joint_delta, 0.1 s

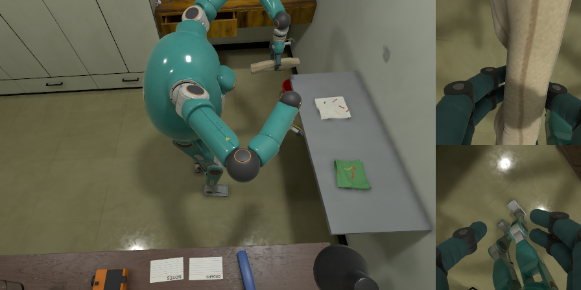R joints 79 85 -66 126 -83 85 10, 356 -276 981, -1 0 -100, -64 -77 1, 44, tips 0 -31 146, 12 30 147, -12 30 147. L joints 110 70 -107 114 -77 65 -27, 416 220 954, 1 -1 -100, 6 -100 1, 19, tips 0 34 145, 12 -1 147, -12 -2 147. Torso joints 482. Base. Camera 136 -825 1840, -3 53 -85, 100 -2 -5

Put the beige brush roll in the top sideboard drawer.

R500496499493500501496501t500500500i500500500m500500500 L498496501492503501495485t500490499i500509496m500509496 B470505500
